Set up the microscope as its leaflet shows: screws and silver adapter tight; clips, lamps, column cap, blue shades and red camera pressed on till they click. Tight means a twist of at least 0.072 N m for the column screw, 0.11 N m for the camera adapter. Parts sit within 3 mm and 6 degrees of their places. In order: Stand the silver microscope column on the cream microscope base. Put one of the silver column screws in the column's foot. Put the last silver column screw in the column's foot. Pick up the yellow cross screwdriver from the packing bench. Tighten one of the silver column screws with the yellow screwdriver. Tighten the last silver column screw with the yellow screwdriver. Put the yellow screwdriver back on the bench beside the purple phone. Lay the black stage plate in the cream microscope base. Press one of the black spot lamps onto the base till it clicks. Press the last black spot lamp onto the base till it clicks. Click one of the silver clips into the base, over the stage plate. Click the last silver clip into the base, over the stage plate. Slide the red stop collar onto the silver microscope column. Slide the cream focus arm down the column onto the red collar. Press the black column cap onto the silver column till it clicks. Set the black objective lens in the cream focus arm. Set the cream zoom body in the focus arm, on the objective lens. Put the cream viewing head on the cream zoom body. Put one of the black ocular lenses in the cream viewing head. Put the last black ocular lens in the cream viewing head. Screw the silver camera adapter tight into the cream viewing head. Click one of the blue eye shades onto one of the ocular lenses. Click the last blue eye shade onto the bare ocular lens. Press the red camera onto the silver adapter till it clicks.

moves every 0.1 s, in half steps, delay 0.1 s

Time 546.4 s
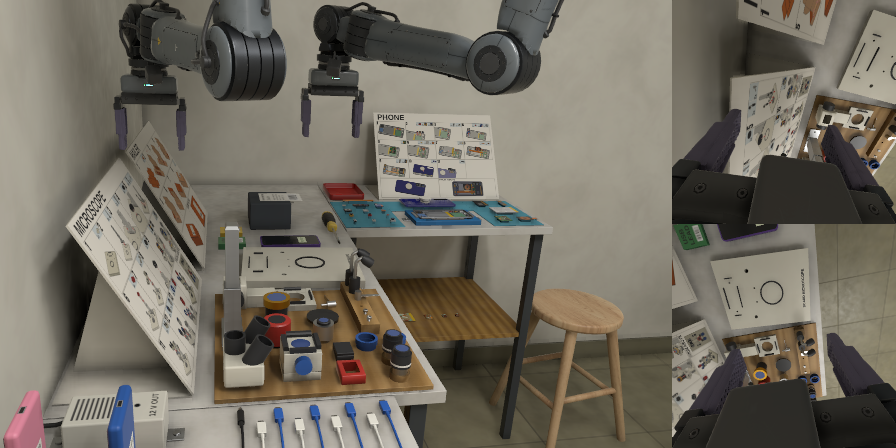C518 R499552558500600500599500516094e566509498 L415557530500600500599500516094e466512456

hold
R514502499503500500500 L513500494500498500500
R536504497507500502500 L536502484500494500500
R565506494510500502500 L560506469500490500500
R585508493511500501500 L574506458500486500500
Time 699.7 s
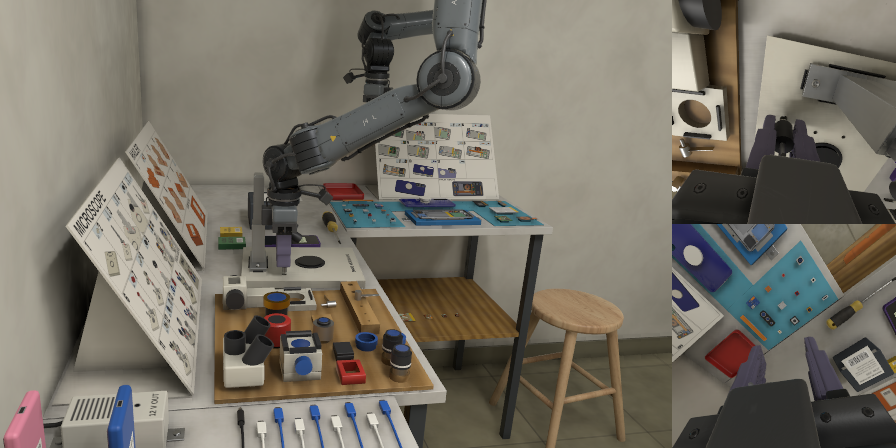C518 R532567675500600500467500406046e596486708 L476619545501600500490500600021e547518514

hold
hold
L500506500
L500510500
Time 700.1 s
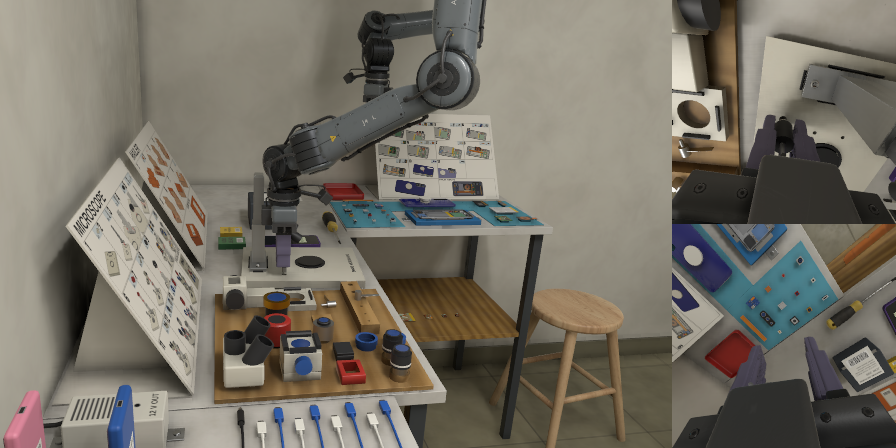C518 R532567675500600500467500406046e596486708 L476619545500600500490500600021e547518513

L500510500
L500508500
L500506500
hold
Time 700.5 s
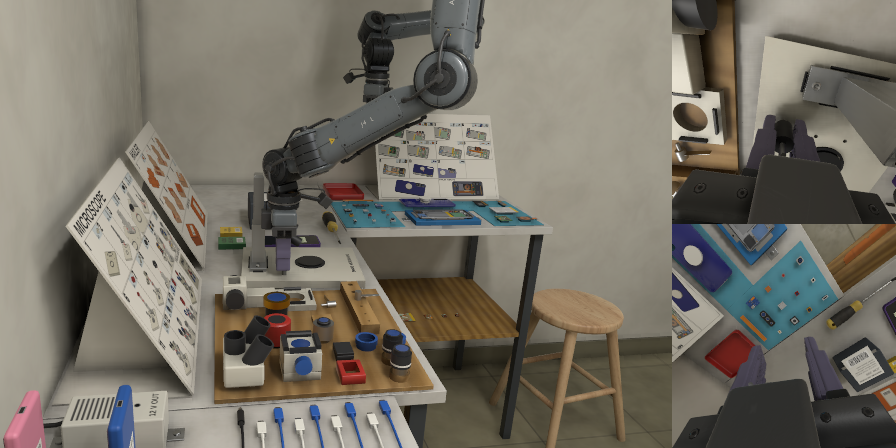C518 R532567675500600500467500406046e596486708 L476621545501600500490500600021e546519514

hold
hold
L500508500
L500516500498500501500
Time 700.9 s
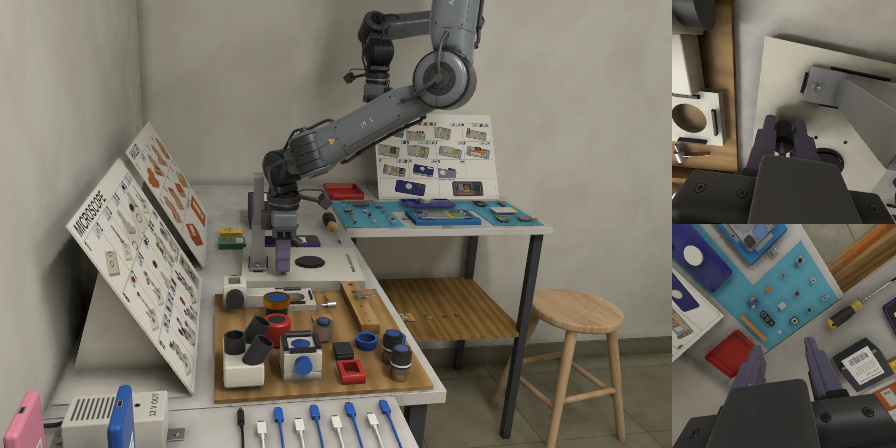C518 R532567675500600500467500406046e596486708 L476622545500600500490500600021e546519514

L500516500
L500512500
L500516500
L500520500
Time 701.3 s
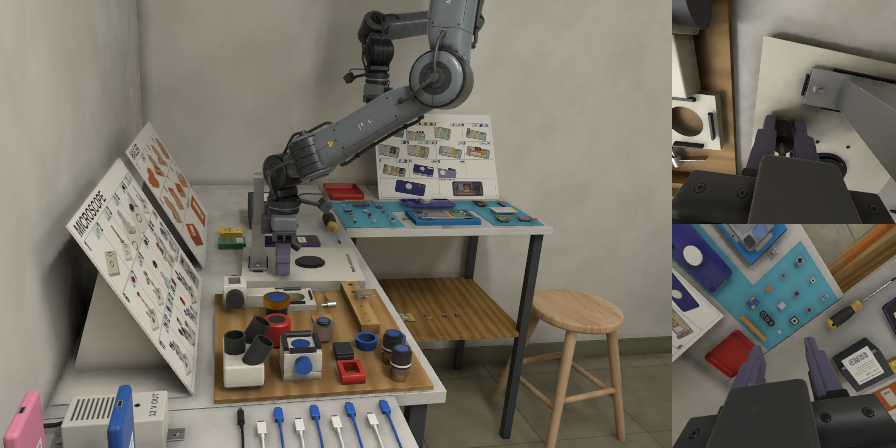C518 R532567675500600500467500406046e596486708 L476623545500600499490501600021e545518514

L502520499
hold
L500518500
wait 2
L500508500
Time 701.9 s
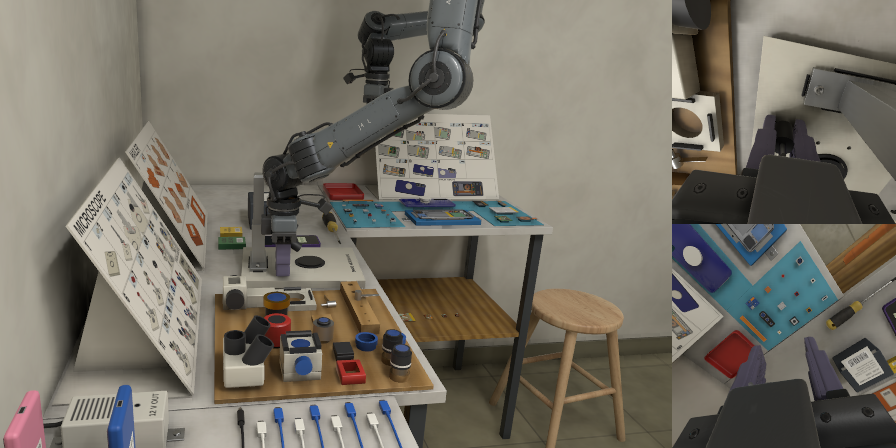C518 R532567675500600500467500406046e596486708 L476624545500600500490500600021e544518514

L500498500
L500496500
hold
hold
L500500500500500500500
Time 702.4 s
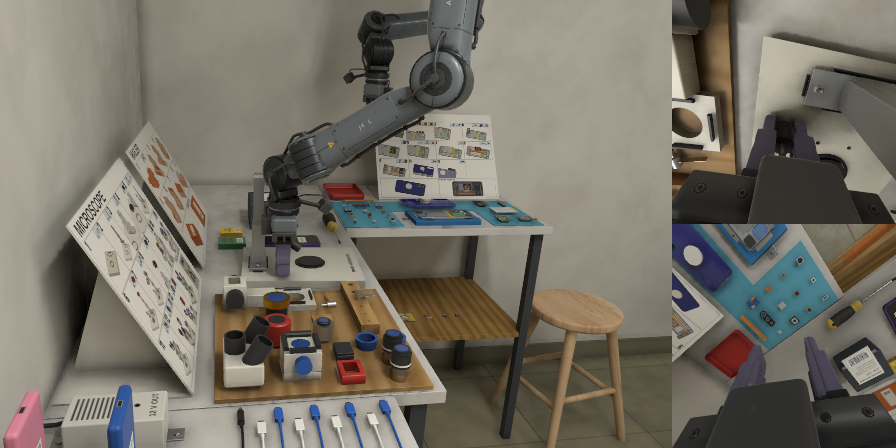C518 R532567675500600500467500406046e595486708 L476624544500600500490500600021e545519514

hold
hold
hold
L500500500500500500510
L500500500500500500504
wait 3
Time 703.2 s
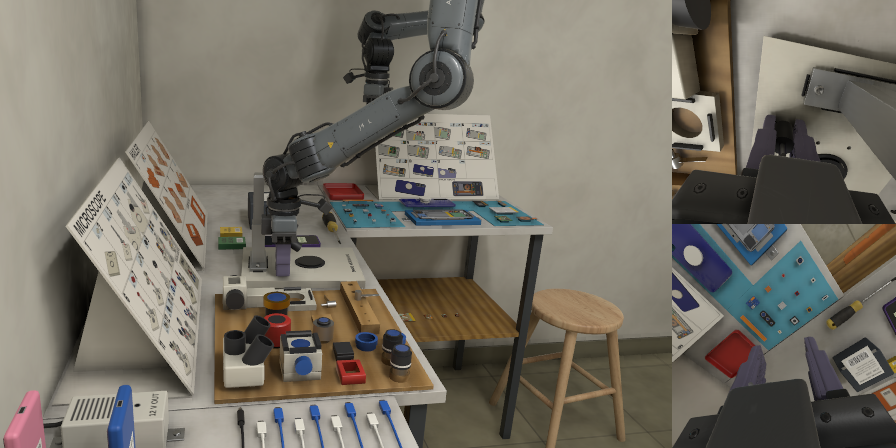C518 R532567675500600500467500406046e596486708 L476624545500600500490500600025e545519514

hold
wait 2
L500472500
L500442500
L502426499
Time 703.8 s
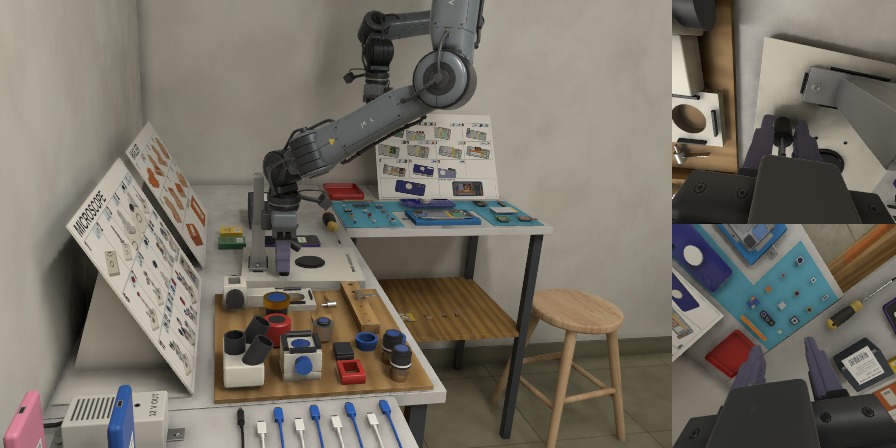C518 R532567675500600500467500406046e596486708 L476617544500600500490500600025e548518513

L502420499
L505432496
L512452490
L531474475
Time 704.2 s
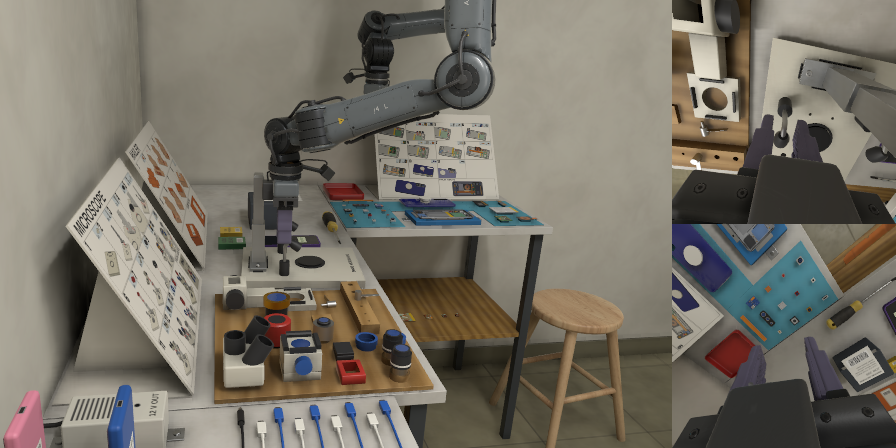C518 R532567675500600500467500406046e596486708 L477603543500600500490500600025e556518513

L550492457500498500500
L569504442500496500500
L578510431500496500494
L581518429500496500500
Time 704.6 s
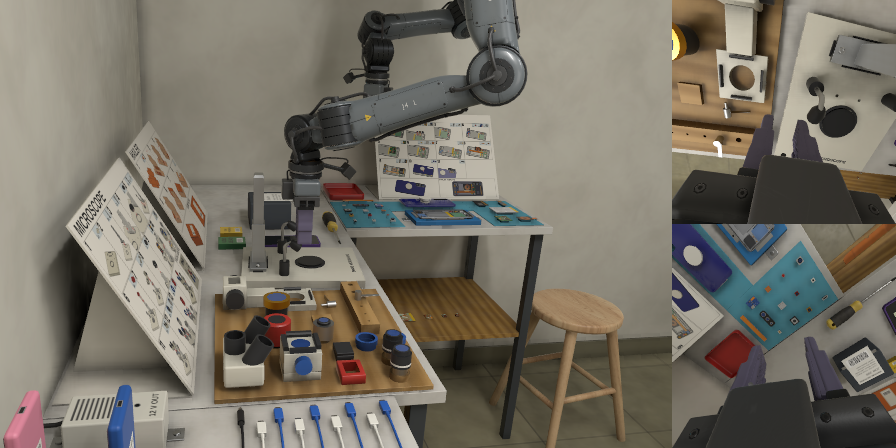C518 R532567675500600500467500406046e596486708 L491603532500600500488500599025e571514509

L580526430500496500500
L577532433500496500500
L570536438e541474464
L556532449500498500500
